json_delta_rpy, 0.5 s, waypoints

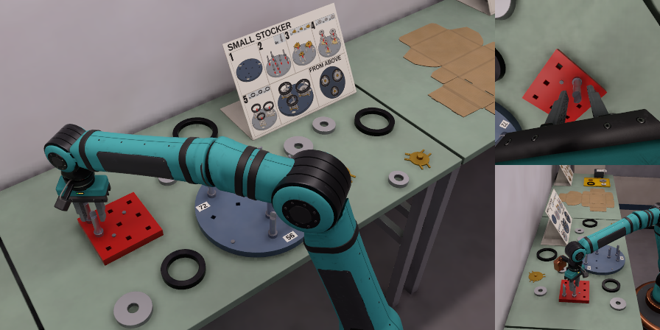R 519 604 893, 0 -1 -100, 26 97 -1, 36. Camera -428 429 1899, 70 -16 -69, -24 -97 -2

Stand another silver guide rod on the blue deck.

{"arm": {"position": {"x": 0.0, "y": 0.0, "z": -26.0}, "rotation": {"roll": 0.2, "pitch": -0.1, "yaw": 0.0}}}
